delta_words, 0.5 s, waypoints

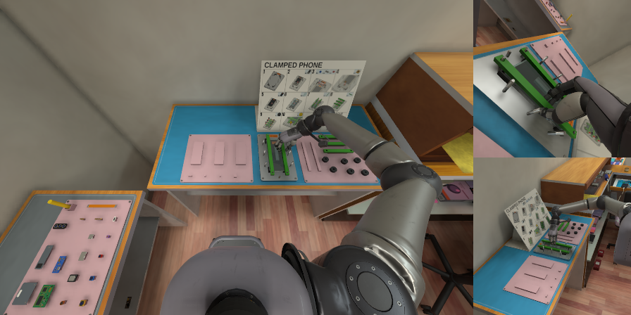R 200 567 381, -1 100 -5, -100 -1 -2, 14, tips 12 25 105, 19 51 106, 5 50 105, -8 36 46. Base. Head 0 59. Camera 602, 0 86 51, 100 0 0

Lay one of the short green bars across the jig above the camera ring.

R right 20 up 52 away 7 cw 8 open 12t500497500i500506500m500508500r500499504 B500500500
